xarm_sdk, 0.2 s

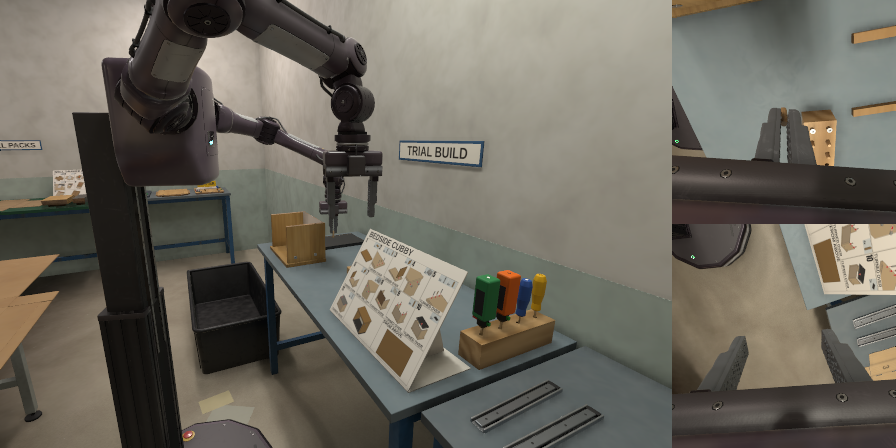R 446 -289 411, 0 0 -100, 100 0 0, 70. L 521 407 184, 0 0 -100, 100 0 0, 6. Base. Camera 301 -958 556, 16 96 -24, 99 -17 0
right.set_servo_cartesian([446.5, -289.1, 411.5, -179.8, -0.2, 89.7])
right.set_gripper_position(541)
left.set_servo_cartesian([520.7, 407.1, 184.0, 179.8, -0.2, 90.1])
left.set_gripper_position(45)
base.move(0.0, 0.0, 0.0)

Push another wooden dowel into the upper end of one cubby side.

right.set_servo_cartesian([446.5, -289.1, 411.6, -179.8, -0.2, 89.7])
left.set_servo_cartesian([501.5, 448.2, 204.9, 180.0, -0.2, 90.1])
left.set_gripper_position(0)
base.move(0.0, -0.1, 0.0)
